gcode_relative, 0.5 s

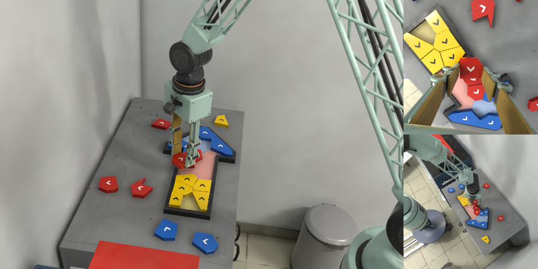R 596 -329 82, 1 -1 -100, 75 -66 1, 54. Base. Camera 469 628 886, 6 -80 -60, -99 -14 8

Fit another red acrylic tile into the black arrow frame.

G91 G1 X-63.5 Y7.7 Z-4.9 A0.3 B0.3 C31.9 S44.8
